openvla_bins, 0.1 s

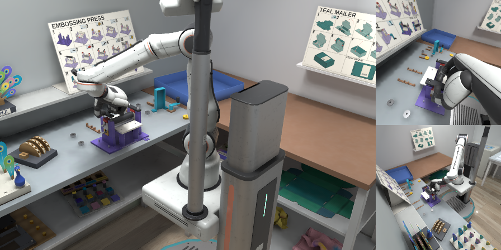R -340 -45 1688, -28 66 69, 71 -34 62, 4, tips 25 48 155, 26 82 158, 9 63 92, -14 60 82, -31 58 74. Base. Camera 889, 2 -89 -46

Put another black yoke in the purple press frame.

128 130 129 128 128 128 0 128 128 128 128 128 128 128 128 128 128 128 128 128 128 128 128 128 128
